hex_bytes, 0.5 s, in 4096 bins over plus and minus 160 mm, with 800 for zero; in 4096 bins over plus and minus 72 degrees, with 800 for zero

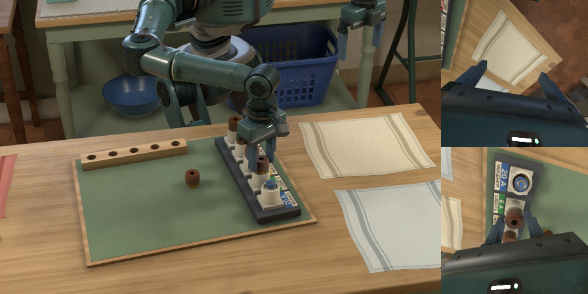R 75 921 1286, 0 100 0, -76 0 -65, 44. L 333 777 1565, 0 100 0, 81 0 59, 110. Base. Camera 1849, -1 56 83, 100 2 0

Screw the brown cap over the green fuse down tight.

8008008007FC8021DD99D800800800800800800000800800800
